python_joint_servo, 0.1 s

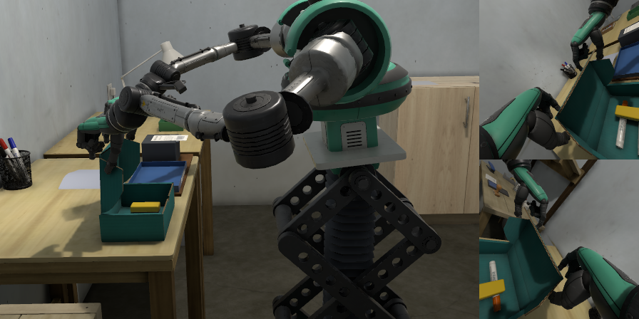R joints 87 61 -94 114 57 -27 25, 538 -102 185, 27 20 -94, 68 65 33, 28, tips 13 16 125, 15 75 125, 7 44 75, -10 40 66, -21 39 60. L joints 62 58 -66 115 54 -37 20, 533 90 186, 27 -21 -94, -70 62 -34, 29, tips 13 -16 125, 15 -76 126, 6 -43 74, -10 -40 66, -21 -39 60. Torso joints 254. Base. Camera 223 1298 520, 1 -96 -27, -100 0 -2
right.servo_j([1.526, 1.062, -1.647, 1.982, 0.999, -0.464, 0.444])
right.gripper.move(0.028)
right.move_thumb(0.013, 0.016, 0.125)
right.move_index(0.015, 0.075, 0.125)
right.move_middle(0.007, 0.044, 0.075)
right.move_ring(-0.010, 0.040, 0.066)
right.move_little(-0.021, 0.039, 0.060)
left.servo_j([1.088, 1.004, -1.153, 2.004, 0.945, -0.649, 0.348])
left.gripper.move(0.029)
left.move_thumb(0.013, -0.016, 0.125)
left.move_index(0.015, -0.076, 0.126)
left.move_middle(0.006, -0.043, 0.074)
left.move_ring(-0.010, -0.040, 0.066)
left.move_little(-0.021, -0.039, 0.060)
torso.move(0.254)
base.move(0.000, 0.000, 0.000)

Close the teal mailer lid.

right.servo_j([1.466, 1.101, -1.628, 2.032, 0.883, -0.390, 0.479])
right.gripper.move(0.026)
right.move_thumb(0.015, 0.019, 0.124)
right.move_middle(0.006, 0.044, 0.075)
left.servo_j([1.038, 1.039, -1.151, 2.054, 0.878, -0.568, 0.348])
left.gripper.move(0.026)
left.move_thumb(0.015, -0.018, 0.124)
left.move_index(0.015, -0.076, 0.125)
left.move_middle(0.006, -0.044, 0.075)
